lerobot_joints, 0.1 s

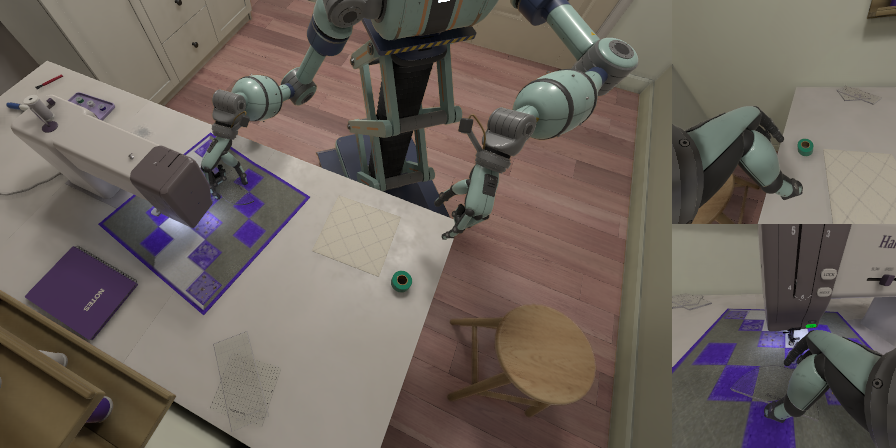R joints -19 16 64 122 37 -77 36, 287 -615 14, 47 17 -86, 36 -93 1, 44, tips 17 6 125, 16 88 126, 6 43 72, -10 41 63. L joints 84 11 -84 86 57 -56 78, 591 -156 151, -9 -45 -89, -97 22 -2, 45, tips 15 -5 124, 15 -87 125, 6 -44 74, -10 -40 66. Torso joints 304. Camera 867 -471 794, -45 12 -89, 26 96 0
{"right_j1.pos": -18.9, "right_j2.pos": 15.8, "right_j3.pos": 63.8, "right_j4.pos": 121.9, "right_j5.pos": 36.7, "right_j6.pos": -76.7, "right_j7.pos": 35.7, "right_grip.pos": 46, "right_thumb_x.pos": 17.0, "right_thumb_y.pos": 6.1, "right_thumb_z.pos": 124.6, "right_index_x.pos": 15.6, "right_index_y.pos": 87.9, "right_index_z.pos": 125.8, "right_middle_x.pos": 6.2, "right_middle_y.pos": 42.8, "right_middle_z.pos": 72.5, "right_ring_x.pos": -9.8, "right_ring_y.pos": 41.2, "right_ring_z.pos": 63.2, "left_j1.pos": 83.9, "left_j2.pos": 10.7, "left_j3.pos": -83.8, "left_j4.pos": 85.9, "left_j5.pos": 56.8, "left_j6.pos": -56.3, "left_j7.pos": 77.9, "left_grip.pos": 47, "left_thumb_x.pos": 15.1, "left_thumb_y.pos": -5.5, "left_thumb_z.pos": 124.4, "left_index_x.pos": 14.9, "left_index_y.pos": -87.2, "left_index_z.pos": 125.4, "left_middle_x.pos": 6.2, "left_middle_y.pos": -43.6, "left_middle_z.pos": 74.1, "left_ring_x.pos": -9.9, "left_ring_y.pos": -39.9, "left_ring_z.pos": 65.7, "t1.pos": 303.6}

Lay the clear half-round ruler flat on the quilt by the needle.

{"right_j1.pos": -18.9, "right_j2.pos": 15.5, "right_j3.pos": 63.5, "right_j4.pos": 121.6, "right_j5.pos": 36.4, "right_j6.pos": -76.5, "right_j7.pos": 35.6, "right_grip.pos": 59, "right_thumb_x.pos": 14.2, "right_thumb_y.pos": -1.0, "right_thumb_z.pos": 124.0, "right_index_x.pos": 14.5, "right_index_y.pos": 96.5, "right_index_z.pos": 124.8, "right_middle_x.pos": 6.2, "right_middle_y.pos": 43.6, "right_middle_z.pos": 73.7, "right_ring_x.pos": -9.8, "right_ring_y.pos": 40.1, "right_ring_z.pos": 65.8, "left_j1.pos": 83.9, "left_j2.pos": 10.6, "left_j3.pos": -83.8, "left_j4.pos": 85.8, "left_j5.pos": 56.9, "left_j6.pos": -56.3, "left_j7.pos": 77.8, "left_grip.pos": 47, "left_thumb_x.pos": 14.8, "left_thumb_y.pos": -4.8, "left_thumb_z.pos": 124.5, "left_index_x.pos": 15.0, "left_index_y.pos": -87.1, "left_index_z.pos": 125.4, "left_middle_x.pos": 6.2, "left_middle_y.pos": -43.6, "left_middle_z.pos": 74.2, "left_ring_x.pos": -9.9, "left_ring_y.pos": -40.1, "left_ring_z.pos": 65.4, "t1.pos": 303.5}
